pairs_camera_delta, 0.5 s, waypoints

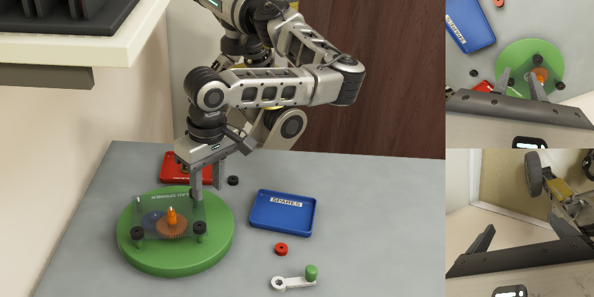R -93 -11 1873, 0 82 58, 45 52 -73, 110. L -29 74 877, -1 82 57, -76 37 -54, 38. Base. Camera 1532, 0 -82 -58

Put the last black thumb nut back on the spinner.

R: position x=+0 y=+0 z=+0 rotation rx=-0.1 ry=-0.2 rz=+0.0 | L: position x=+40 y=-67 z=+112 rotation rx=+0.5 ry=-35.1 rz=-24.7 | base forward=+0 left=+0 turn_left=+0.0
